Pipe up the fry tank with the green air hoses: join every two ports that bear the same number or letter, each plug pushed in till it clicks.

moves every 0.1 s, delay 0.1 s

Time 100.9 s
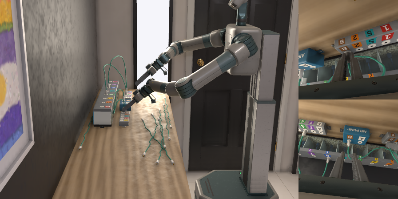C517 R476668888427569499501500400023e554615967 L457699837429569518476500403012e550638755

L507529493497499493500
L506522494498499495500
L505514496499500497500
L504506498499500499500
L503499500500501500500
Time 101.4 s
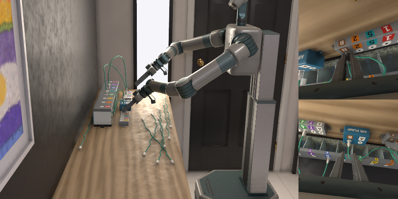C517 R476668888428569499501500400023e554615967 L457699837430569517476500403012e551638755

L503498500500501501500
L503497500
hold
L503497500500500500500
hold
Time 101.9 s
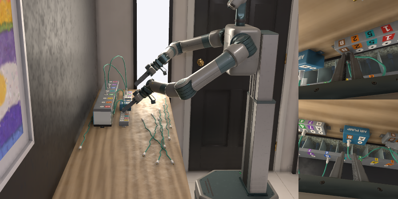C517 R475668888428569499501500400023e554615968 L457699837429568518475500403012e551639755

hold
R502499499 L502498499
hold
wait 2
R503501499500498498500 L502498500500500500510
R506502498500495496500
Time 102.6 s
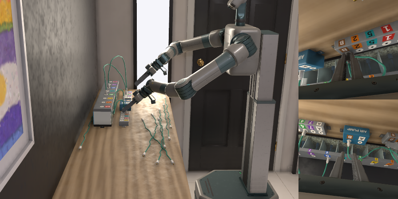C517 R475668888428569499501500400023e554615968 L457699837429568518475500403012e551639755

R511505497500491492500 L504496499
R515508496501487489500 L507493498
R518511495502484486500 L513488497
R521512495503482485500 L518482496500502499500
R522511495503481485500 L523477496499505496500
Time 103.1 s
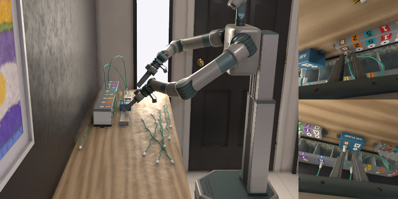C517 R480672887438578490516500401023e555612971 L459697836429569518475500403022e551638753

R523511495504481485500 L525474497498508492500
R523511495504481485500 L528471500496512488500
R522511496505481485500 L529469501494515486500
R523511497506481485500e491485493 L531468501493517484500e484454488
R522510497507481485500 L531468499492518484500
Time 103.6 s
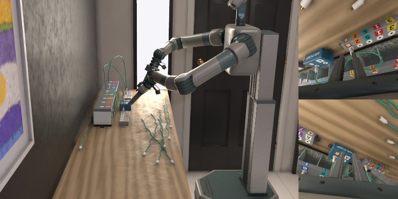C517 R489677885460590482542500409023e555607973 L469686836442578523462500407022e550629746

R523510497508481486500 L530472494492518484500
R522510498509482486500 L529479487491519484500
R523511498510482487500 L527489477490518484500
R522510499510481487500 L525497468489518485500
R522510500511481488500 L523504462489518486500
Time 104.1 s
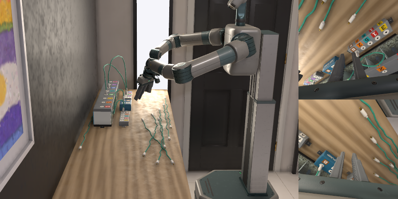C517 R497681884482597485564500423023e550602968 L481678832466591525440499420022e545613741

R522510500512481488500 L522507458488518486500
R522510501512481489500 L522508456487518487500
R521509500513481490500 L521507456486518488500
R520509502513481491500 L521507455486518489500
R519508502514482492500 L521507454485518489500e499489497
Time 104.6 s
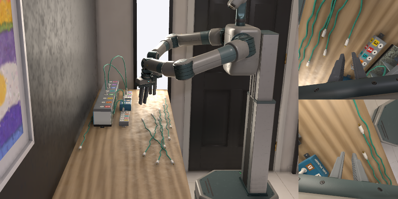C517 R506686885500600500582500443023e545601960 L489681815488598514422499438022e546607736

R518509502514482492500 L520507454485518490500e498487498
R517509502515482493500 L519506454484518491500
R516509503515481494500 L519506454484517492500
R515509503515481495500e486497468 L519506454483517493500
R514509503515481495500e487500467 L518506454483517493500
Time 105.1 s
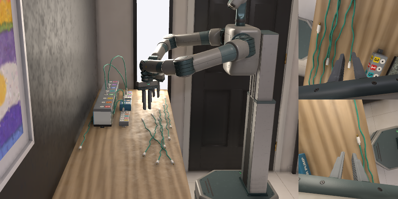C517 R512690886507598521594500467023e539600949 L497684796502600494409500459022e547603734

R513509503516481496500e487500464 L518505454482518494500
R512509503516481497500 L517505454482518495500
R512508503516481498500 L516505454482518496500
R512508503516482499500 L515507456482518497500
R511508503516482500500 L514510458482518498500
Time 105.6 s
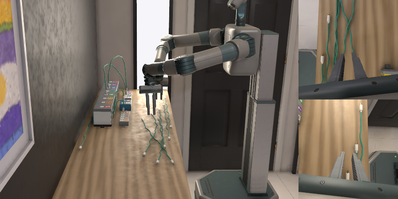C517 R517694887503590543600500493023e534600935 L504687778505595469401500483022e547600732

R511508503516482500500 L512514462482517499500
R509507502515483501500 L510518465482517500500
R508506502512486501500 L509520469482517501500
R506504501508490501500 L508519472483517501500
R504502501505494501500 L507515478487513501500
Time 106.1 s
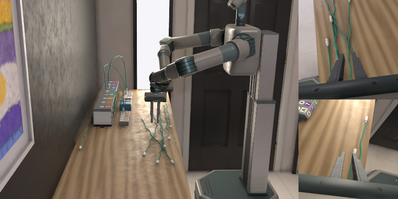C517 R521697888490580560599500516023e532603923 L508694762496584446400500508022e548602730

R502500501 L504510485491510501500
L503506492494505501500
L502502496497503501500e497500505
hold
hold
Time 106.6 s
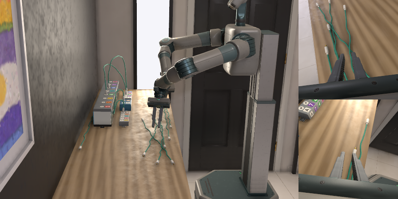C517 R521697888488577562598500520023e532604920 L509698757488578438402500519022e549604731

hold
L501499501
hold
hold
R501500502
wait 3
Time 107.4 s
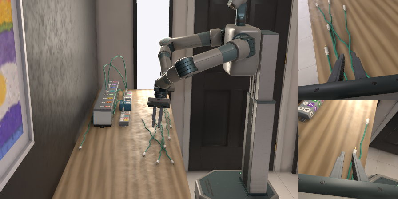C517 R521697888488578562598500520023e532604920 L509698757488578438402500519022e548603731

hold
B501503500
B503512500
B506525500
B509537500
B511547500
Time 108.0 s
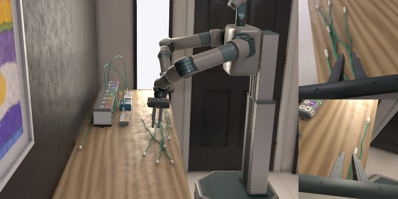C517 R520698884488578561598500520023e531604916 L508697753488577438402500519022e547603726

B513555500
B515560500
B515561500
B514560500
B513555500
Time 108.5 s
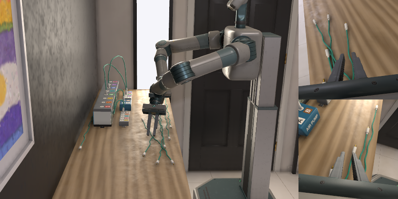C517 R513697853488578562598500520023e524604886 L501698722488578438402500519022e540603697

B512548500
B510539500
B507528500
B503515500
hold
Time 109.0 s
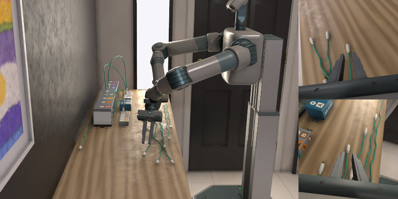C517 R507697829488577562598500519023e519604862 L496698698488578439402500519022e535603673

hold
hold
hold
hold
hold
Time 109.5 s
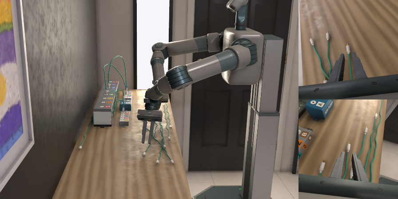C517 R508697829488578562598500519023e518604861 L496697698488578438402500519022e535603672

hold
hold
hold
R500502507501500500500 L499503494498500501500
R499506513503500501500 L498508487495500501500
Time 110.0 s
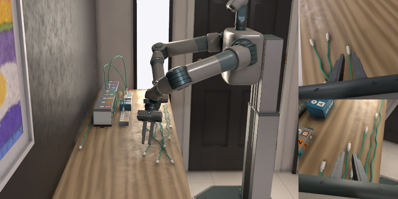C517 R507697828488578562598500520023e518604861 L496698697488578438402500519022e535603672

R497511523505500501500 L496515478492501501500
R496514530507500501500 L495518475491501502500
R496516531507501501500 L496519479493501502500
R497516526506500501500 L498517486
R499514518 L499513493
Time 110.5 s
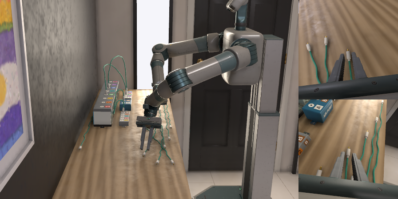C517 R506701835487574566598500519023e519606863 L494703691487572432402500520022e535607673

R500513511 L500509496
R500511506500500501500 L501505498
R501508503
R500504502
hold
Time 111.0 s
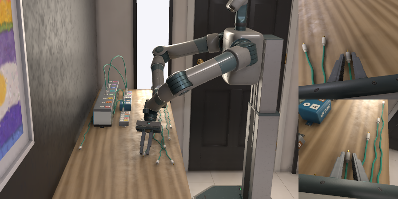C517 R505707841487571569598500519023e520610864 L494708688486571431402500520022e535610673

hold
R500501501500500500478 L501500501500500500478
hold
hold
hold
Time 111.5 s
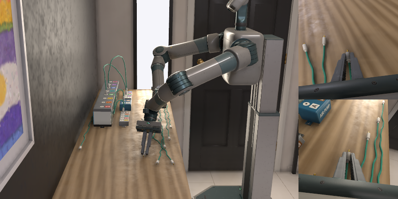C517 R505708842487571569598500519013e520610864 L494708688486571431402500520012e535610673

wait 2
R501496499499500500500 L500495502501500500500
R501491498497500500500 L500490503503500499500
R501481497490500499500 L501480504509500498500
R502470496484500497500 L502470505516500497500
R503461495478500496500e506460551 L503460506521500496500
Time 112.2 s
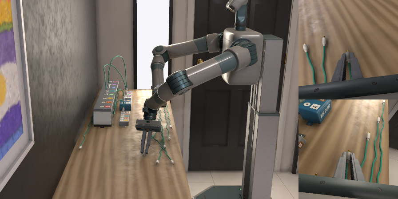C517 R505706841487573567598500519013e520608866 L493706688486573433402500520012e536608671

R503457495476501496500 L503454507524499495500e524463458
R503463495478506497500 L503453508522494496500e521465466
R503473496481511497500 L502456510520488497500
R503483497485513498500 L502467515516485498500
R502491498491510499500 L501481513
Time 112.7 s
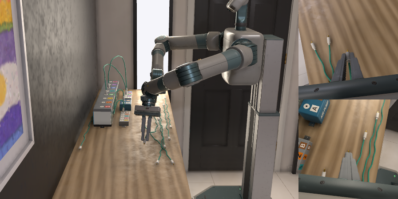C517 R506691839493590543599501514000e524595886 L494689691493590457401499515012e545594656

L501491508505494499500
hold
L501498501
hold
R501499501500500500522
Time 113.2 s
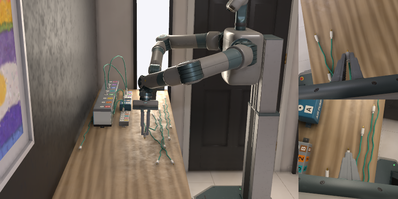C517 R506689838498593536600501505000e525594891 L494684694498594465400500505012e546592655

R501501499501499500500
R502503497504499500500
R504507492508497501500
R505512486513496501500
R506516482517494501500
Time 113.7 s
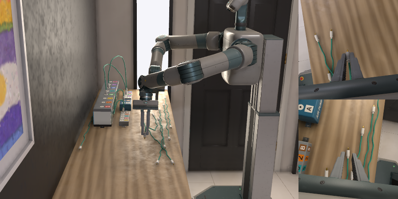C517 R506690837497592539600500507022e524595887 L494684694498594465400500505012e546592655

R506517479519493502500
R505515481518494502500
R504511485514495502500
R503506491
R503503497504498501500
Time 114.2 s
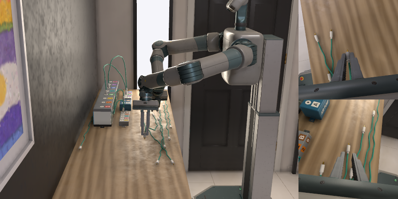C517 R508696830491580559599500515022e519602865 L494684694498594465400500505012e546592655

R502501500
L501498501
hold
hold
R499503508502500500500
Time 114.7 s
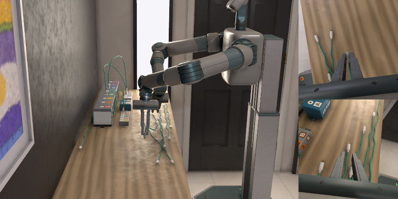C517 R509697829490578562599500516022e518603861 L494684694498594465400500505012e546592655

R498508516504501501500
R496515527507501501500
R496519533508501501500
R496520529507500501500
R498518521
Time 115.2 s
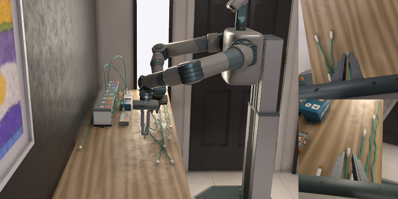C517 R507701835490574567599500515022e519606862 L494684694498594465400500505012e546592655

R499514511
R500511506e501506497
R501507503
hold
hold
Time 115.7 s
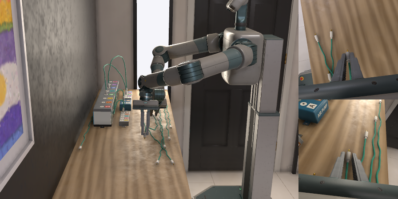C517 R506708841489571570599500516022e520610862 L494684694498594465400500505012e546592655

hold
R501501501500500500478
hold
hold
hold
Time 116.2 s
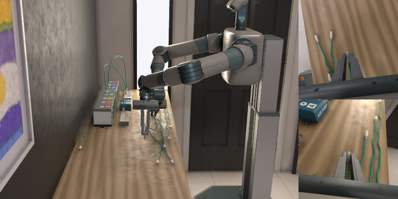C517 R506708841489571570599500516012e520610862 L494684694498594465400500505012e546592655

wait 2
R502496500499500500500 L501499506501498500500
R502491499497500500500 L501499513503496500500
R502481497490500499500 L500500524507492500500
R502471496483500498500 L499500534510489500500
R502461496478500496500 L499501543512487501500
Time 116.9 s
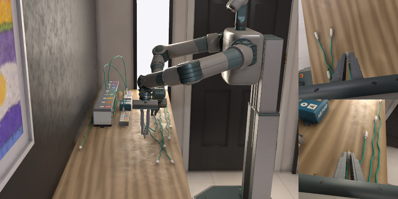C517 R507705840489573568599500516012e520608864 L494684697499595468400500501012e545593656

R502457496476501496500 L499501548513485501500
R502463496478506497500 L499501550514484502500
R503472495480512498500 L497501551514483502500e490509514
R503480495483517499500 L497501552514483503500
R502483495483519500500e514492533 L496502552514483504500
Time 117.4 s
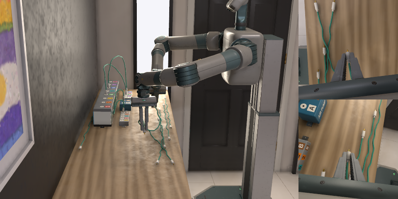C517 R507691838495590543599500511012e523595885 L493685715503599485402500481012e542597660

R502485496484519501500 L496501552514484505500
R502485496484519501500 L496501551514484505500
R501485497484519502500 L496500551514483506500
R499485497484519503500 L495500551514483506500
R496486499484519504500 L495500551513483507500
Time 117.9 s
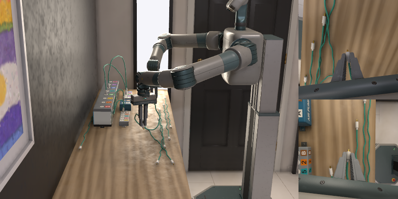C517 R508686836503597524599500487012e529592899 L491686734499600502408500460012e539601664

R492486500484519505500 L494500550513484508500e494514513
R489487501485519506500 L494500550513483508500
R488487502485519506500 L494499550513483509500
R487487502485519507500 L494499550512483509500
R486486503486519508500 L494499549511484510500
